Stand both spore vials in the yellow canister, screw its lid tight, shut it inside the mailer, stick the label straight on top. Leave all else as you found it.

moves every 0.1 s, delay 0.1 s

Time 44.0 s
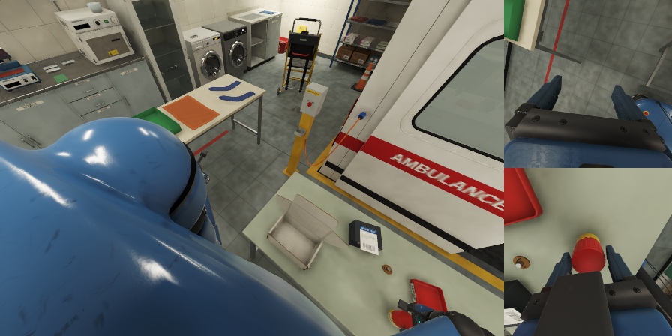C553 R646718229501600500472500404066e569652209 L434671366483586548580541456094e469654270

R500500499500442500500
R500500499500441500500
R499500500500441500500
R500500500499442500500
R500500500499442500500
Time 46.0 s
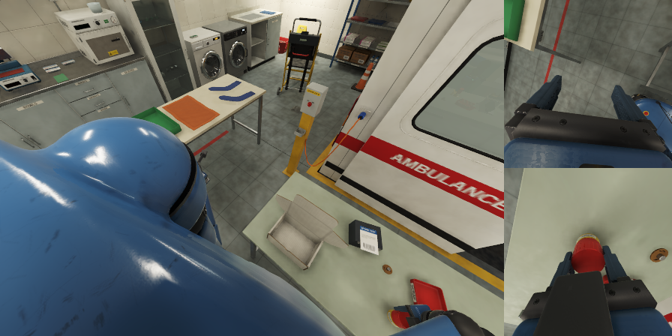C553 R646718229500600500495500600055e569652209 L434671366483586548580541456094e469654270

hold
hold
hold
R498503499 L516503498499509497497
R497506499500505500500 L533506495498519493494
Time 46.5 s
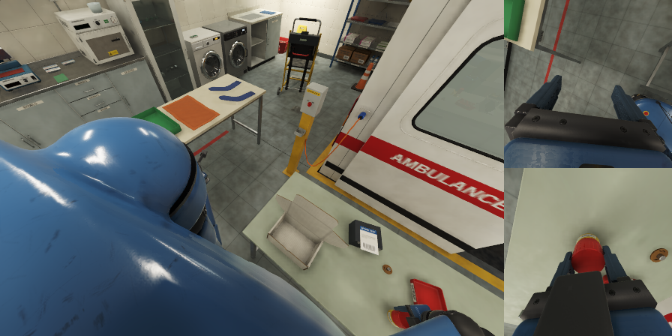C553 R646718229500600500495500600055e569652209 L434671366483586548580541456094e469654270

R497506499500525500500 L548509493497527490500
R497506499500547501500 L560510492497533488500
R498507500501557501500 L565510489497535486497
R498507500501559501500 L565510484496535485495
R498507500500559500500 L565510479496534484500
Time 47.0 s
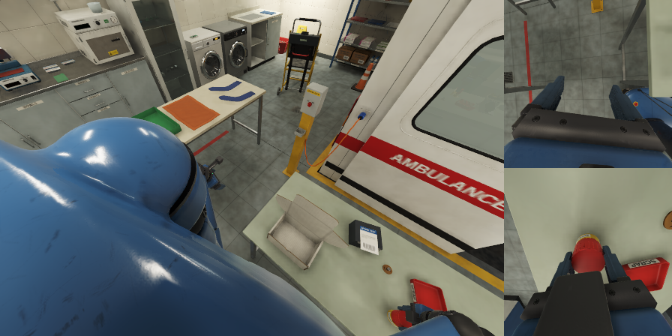C553 R646719229501600500552500586055e569652209 L461676362524588542552524418085e470654267

R498507500500559500500 L563509474496533483500
R498507499501559500500 L561509468495532483500
R498507499501559500500 L558508464495531483495
R498507500500560501500 L555507460494529483500
R498507500500560501500 L552507456493526483500
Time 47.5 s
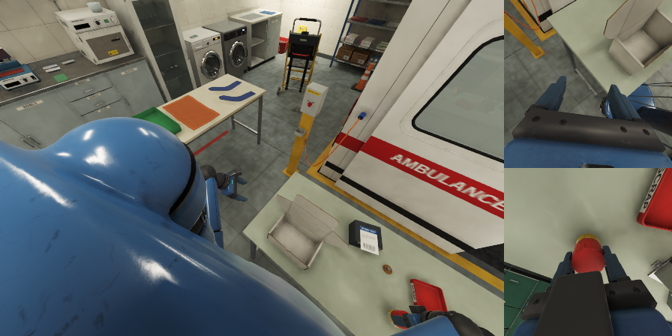C553 R646719229501600500600499491055e569652209 L495681346565576506499509400078e469654266

R498507500500559500500 L549507453492524483500
R498507499500559500500 L546507452492522483500
R498507499500559500500 L543507451492520485500
R498507499500559500500 L541507449491517486497
R498507500500559500500 L539507448491515487497
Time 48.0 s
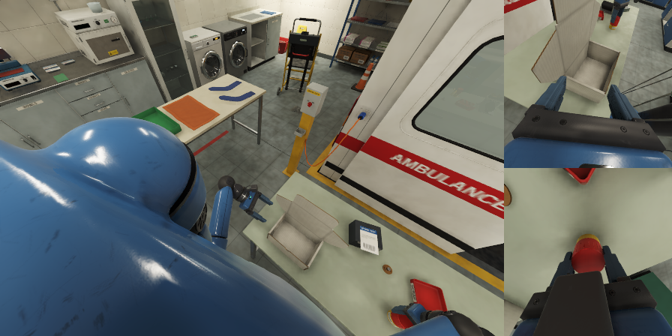C553 R646719229501600500534500406055e569652209 L521685321578551464457502410078e466654262

R498507500500559501500 L537507448492513489497
R498507500500559501500 L537508448492511490497
R498507500500559500500 L536509449493508492500
R498507500500559500500 L536511454495504496500
R498507500500560500500 L535512459
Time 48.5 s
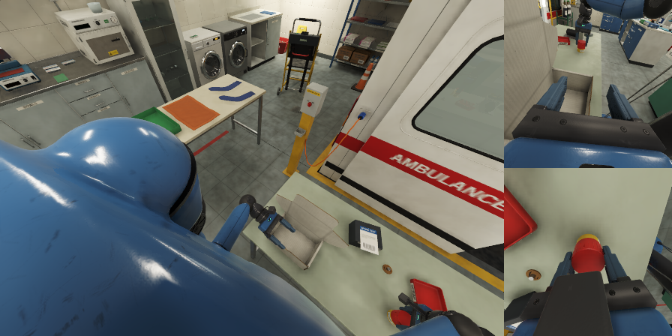C553 R646719229501600500430500428055e569652209 L542689292575528440438501422075e460653260

R498507500500559500500 L528510469500500500500
R498507500500559501500 L520508480
R498507500500559501500 L511504491
R498506500500559500500 L504501498
R498504500500560500500
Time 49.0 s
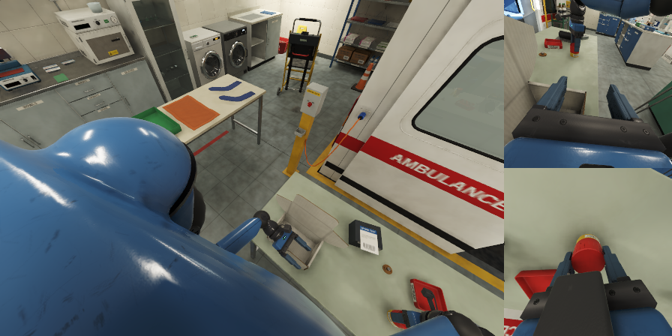C553 R646719229501600500405501532055e569652209 L555694277575526439437500423075e455653263

R498501500500555501515
R498500500500534501500
R500500500500512500500
hold
hold
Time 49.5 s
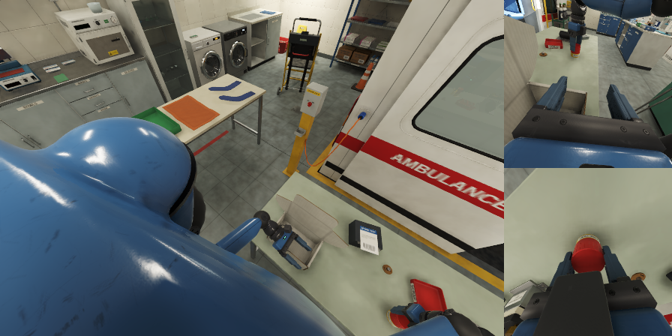C553 R645719229500600500453500588057e568652209 L555694277575526439437500422075e454653262

hold
R500500500500497500500
R500499500500484500500
R500498500500469500500
R500499500500459500500
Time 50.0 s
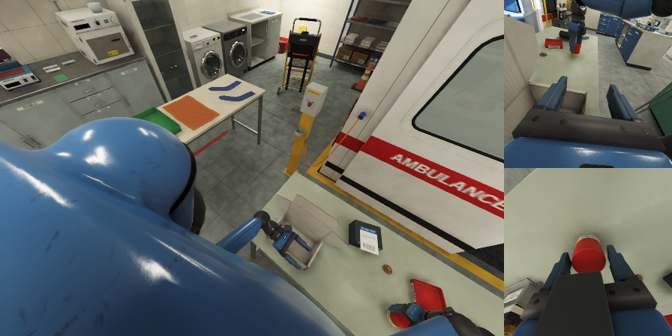C553 R645719229500600500444500583070e568652209 L555694277575526439437500422075e455653262

R500500500500454500500
R500500500500453500500
R500499500500452500500
R500499500500452500500
R500500500500452500500
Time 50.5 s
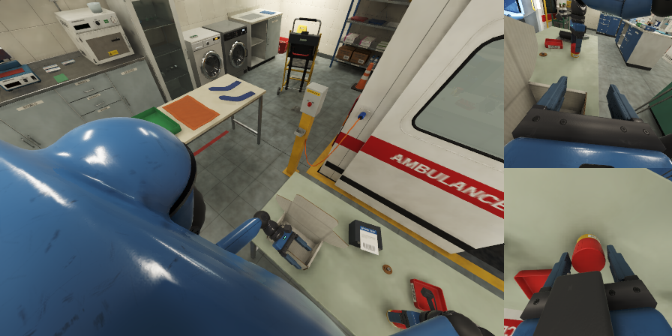C553 R645719229500600500401500511070e568652209 L555694277575526439437500422075e455653262

R500500500500452500500
R500500500500452500500
R500500500500452500500
R500500500500452500500
R500500500500452500500
